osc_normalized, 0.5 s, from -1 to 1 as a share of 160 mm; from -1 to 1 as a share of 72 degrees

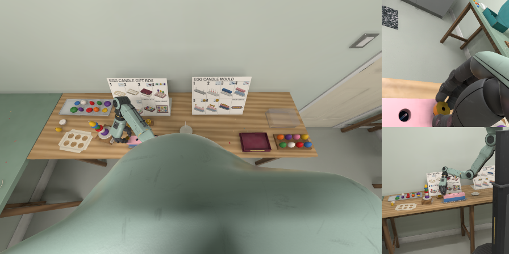R 495 330 913, 0 0 -100, -69 72 0, 19, tips 19 37 149, 31 75 150, 8 75 150, -14 52 67. Base. Camera 90 -14 1714, 43 -10 -90, -23 -97 0

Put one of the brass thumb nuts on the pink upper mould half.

[-0.001, 0.000, -0.052, 0.000, 0.000, 0.000, 0.93, 0.000, 0.000, 0.000, 0.000, 0.000, 0.000, 0.000, 0.000, 0.000, 0.000, 0.000, 0.000, 0.000, 0.000, 0.000]
